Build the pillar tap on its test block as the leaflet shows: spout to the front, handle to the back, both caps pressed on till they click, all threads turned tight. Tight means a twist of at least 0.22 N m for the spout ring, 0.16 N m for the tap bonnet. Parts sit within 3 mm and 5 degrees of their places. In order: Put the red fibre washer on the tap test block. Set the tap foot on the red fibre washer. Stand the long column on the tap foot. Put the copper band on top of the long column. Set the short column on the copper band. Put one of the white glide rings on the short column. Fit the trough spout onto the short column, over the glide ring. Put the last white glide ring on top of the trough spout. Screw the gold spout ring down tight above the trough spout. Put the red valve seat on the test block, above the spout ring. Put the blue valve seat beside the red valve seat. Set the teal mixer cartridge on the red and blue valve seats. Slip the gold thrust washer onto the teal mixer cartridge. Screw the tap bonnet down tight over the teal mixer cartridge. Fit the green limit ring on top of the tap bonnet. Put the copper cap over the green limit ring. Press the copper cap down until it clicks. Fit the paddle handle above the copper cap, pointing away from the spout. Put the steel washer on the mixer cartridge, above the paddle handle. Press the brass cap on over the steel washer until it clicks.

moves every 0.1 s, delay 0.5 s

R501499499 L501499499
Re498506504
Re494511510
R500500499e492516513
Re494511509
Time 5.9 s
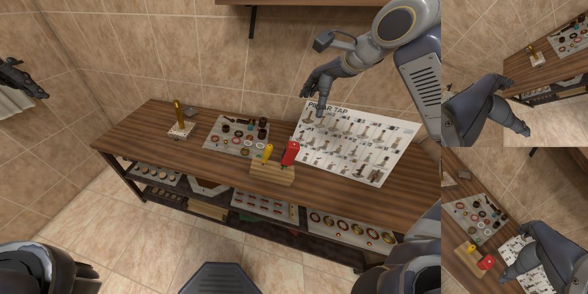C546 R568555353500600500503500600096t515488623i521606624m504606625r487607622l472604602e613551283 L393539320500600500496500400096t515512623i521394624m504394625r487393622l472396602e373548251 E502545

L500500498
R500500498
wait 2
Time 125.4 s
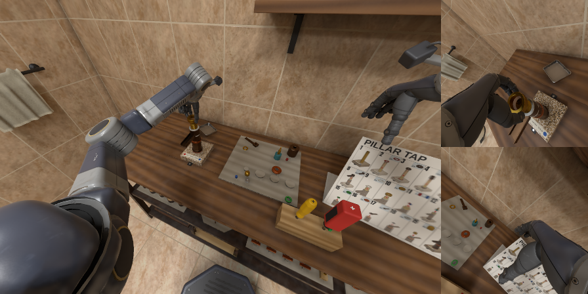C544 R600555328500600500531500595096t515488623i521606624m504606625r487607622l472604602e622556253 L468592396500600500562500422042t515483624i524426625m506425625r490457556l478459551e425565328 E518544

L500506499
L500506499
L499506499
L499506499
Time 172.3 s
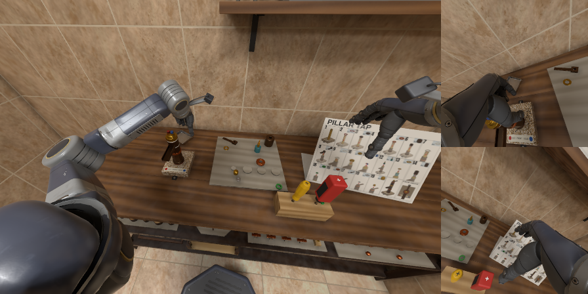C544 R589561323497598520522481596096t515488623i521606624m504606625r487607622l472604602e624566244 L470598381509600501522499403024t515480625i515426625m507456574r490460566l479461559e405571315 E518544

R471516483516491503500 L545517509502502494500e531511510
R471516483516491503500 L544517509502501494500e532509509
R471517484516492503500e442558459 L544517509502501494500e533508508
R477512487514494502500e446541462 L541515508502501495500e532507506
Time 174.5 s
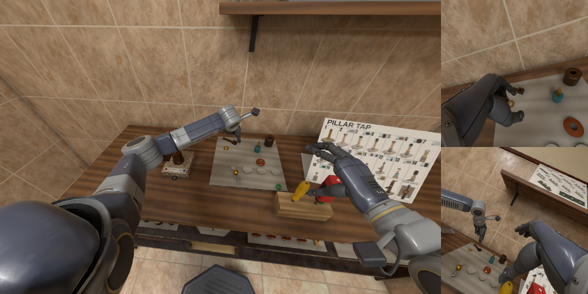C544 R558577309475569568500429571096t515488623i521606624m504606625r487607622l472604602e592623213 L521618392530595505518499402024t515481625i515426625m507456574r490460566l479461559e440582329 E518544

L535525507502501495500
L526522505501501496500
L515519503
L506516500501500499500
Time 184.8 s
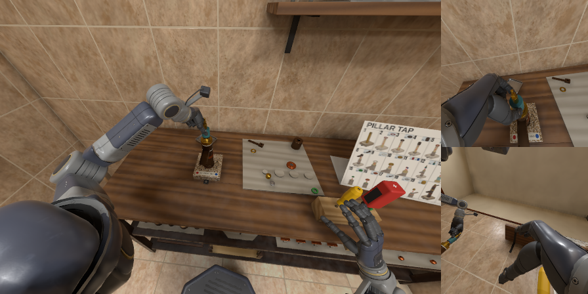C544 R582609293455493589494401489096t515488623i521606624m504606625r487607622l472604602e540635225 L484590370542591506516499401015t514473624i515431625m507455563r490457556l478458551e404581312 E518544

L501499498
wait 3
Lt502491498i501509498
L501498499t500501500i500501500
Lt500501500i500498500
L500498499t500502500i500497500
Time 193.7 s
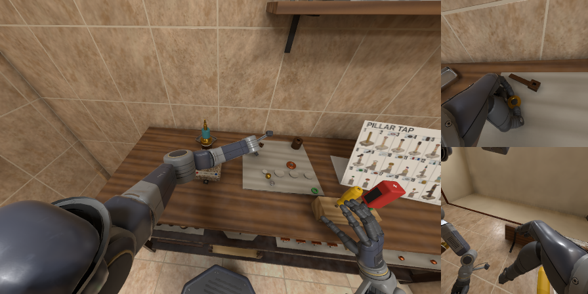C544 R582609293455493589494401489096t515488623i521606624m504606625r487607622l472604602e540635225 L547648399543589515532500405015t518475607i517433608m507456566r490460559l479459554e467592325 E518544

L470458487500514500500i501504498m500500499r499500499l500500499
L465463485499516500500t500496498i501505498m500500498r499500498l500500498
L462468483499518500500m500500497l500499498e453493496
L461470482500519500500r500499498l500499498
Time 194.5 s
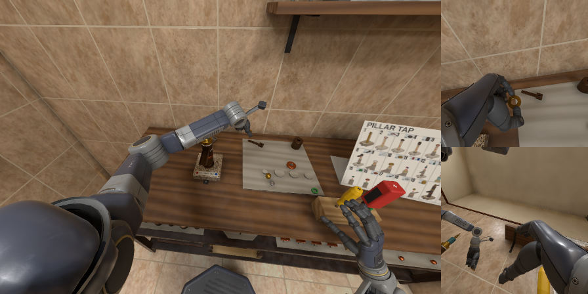C544 R582609293455493589494401489096t515488623i521606624m504606625r487607622l472604602e540635225 L533609392545589504508500400015t518475607i517433608m507456566r490458558l478459553e444582330 E518544

L463470482500520500500e475491489
L463470482499520500500
L462469483499519500500
L463470483499518500500
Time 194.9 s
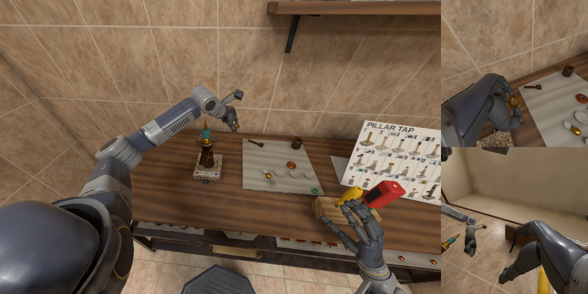C544 R582609293455493589494401489096t515488623i521606624m504606625r487607622l472604602e540635225 L516596384544589491480500402016t518475607i517433608m506455563r490457557l478458552e425579325 E518544

L466473484499517499500
L476487489500513499500
L487501494500507500500
L495504497t499496498
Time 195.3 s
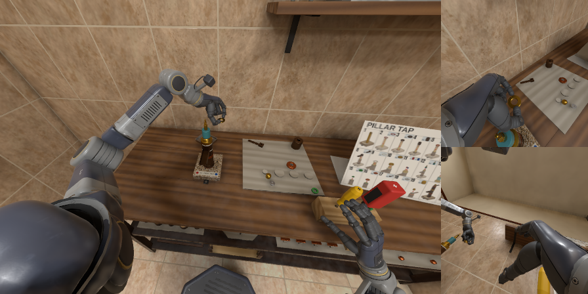C544 R582609293455493589494401489096t515488623i521606624m504606625r487607622l472604602e540635225 L499583376540589479453500412016t518475607i517433608m506455563r490457556l478458552e414576320 E518544

L499501498499501500500t499498499i500503499m500500501r500500501
Lm500501502r500500502l501501501
Lm500501503r500501503l501501502
Lm500501503l501501502
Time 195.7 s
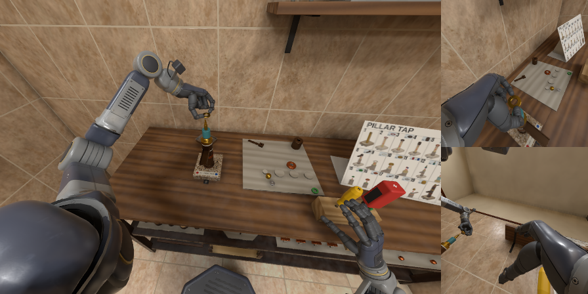C544 R582609293455493589494401489096t515488623i521606624m504606625r487607622l472604602e541635225 L486575370535589471435501424016t518475607i517433608m506455563r490457556l478458552e409574318 E518544

hold
hold
L501500499
hold
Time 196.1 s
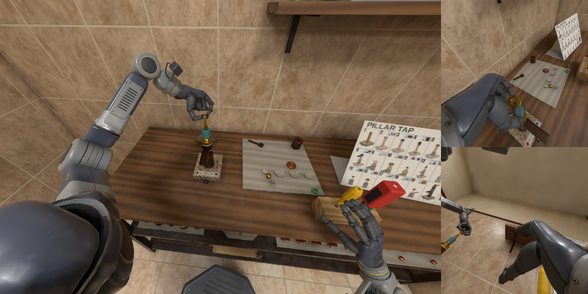C544 R582609293455493589494401489096t515488623i521606624m504606625r487607622l472604602e540635225 L485576370534589470434500425015t517475607i517433608m506456565r490458558l478459552e409575317 E518544

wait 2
L500501498501500499500
L500504498501500498500
L500507499
L500509499
L501510498
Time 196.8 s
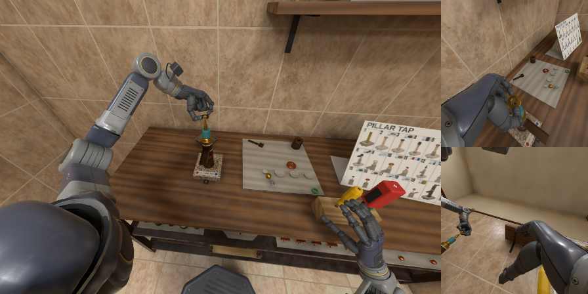C544 R582609293455493589494401489096t515488623i521606624m504606625r487607622l472604602e540635225 L485576370534589470434500425015t517475607i517433608m506456567r490459560l479460554e409575317 E518544

L501511498e498505497
L500512499e497505496
L499512499
L500512499
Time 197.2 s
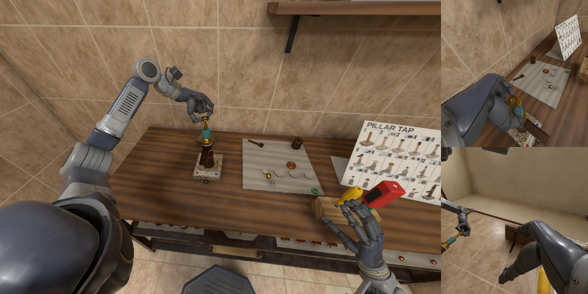C544 R582609293455493589494401489096t515488623i521606624m504606625r487607622l472604602e540635225 L486579370536589470434502425015t517475607i517433608m506456567r490459560l479460554e408577316 E518544

L500511499
L501510498
L501508498
L500504499
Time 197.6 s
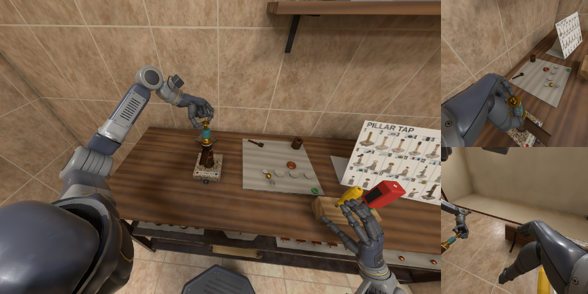C544 R582609293455493589494401489096t515488623i521606624m504606625r487607622l472604602e540635225 L486584370536589470434501425015t517475607i517433608m506456567r490459560l479460554e408580315 E518544

L500501499
hold
hold
L500499499t500499499i500502499m500500501r500500501l500500501
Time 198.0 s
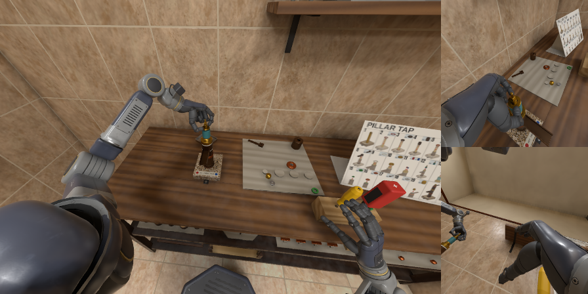C544 R582609293455493589494401489096t515488623i521606624m504606625r487607622l472604602e540635225 L486589370536589470434501425015t517475607i517433608m506456567r490459560l479460554e408583313 E518544

L499499499i500501500m500500501r500500501
L499499500t500501500i500499500m500500499r500500499l500500499
L499499500t500503500i500498500m500500499r500500499l500500499
Lt500504500i500497500
L498499500t500502500i500497500m500500503r500500502l500500502
L493497505m500500505r500500503
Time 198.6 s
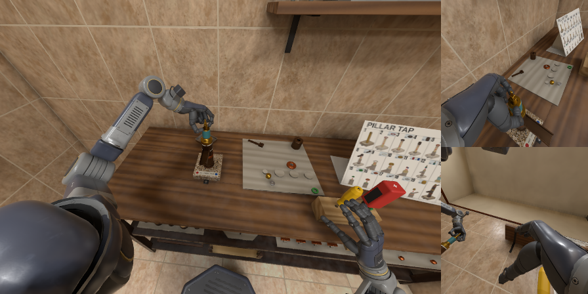C544 R582609293455493589494401489096t515488623i521606624m504606625r487607622l472604602e540635225 L485590370536589470434501425015t517475607i517432608m506456568r490459560l478460554e408584313 E518544

L487496512m500500505r500500503
L481494520500499500500m500500504l500500502
L477493526500498500500r500500502
L478494530500497500500r500500502e505483510
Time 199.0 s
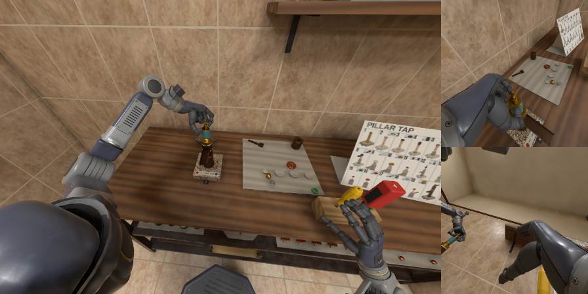C544 R582609293455493589494401489096t515488623i521606624m504606625r487607622l472604602e540635225 L485590370536589470434501425020t517478607i517430608m506456567r490459559l478460554e408584313 E518544

L481494532500497500500r500500502l501500502e507480511
L483494532501496501500
L484494530501496501500r500501501
L487496524501496500500r500501501l500501501
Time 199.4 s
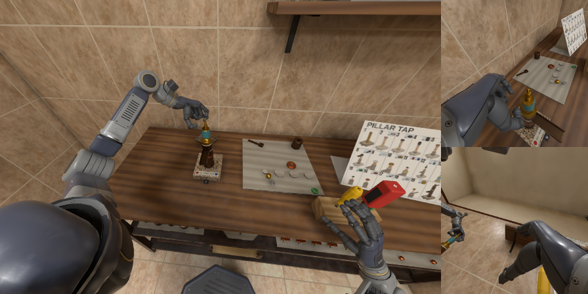C544 R582609293455493589494401489096t515488623i521606624m504606625r487607622l472604602e540635225 L478588377536589470435501424020t517478607i517429608m506457573r490459563l478460556e408582315 E518544

L491497517
L495498508
L499498501500499500500
hold
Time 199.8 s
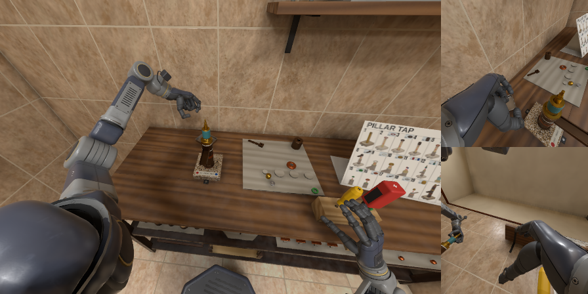C544 R582609293455493589494401489096t515488623i521606624m504606625r487607622l472604602e540635225 L470586392537589472439501421020t517478607i517429608m506457574r490459565l479460558e411574319 E518544

hold
B500499499
B502495492
B506488480
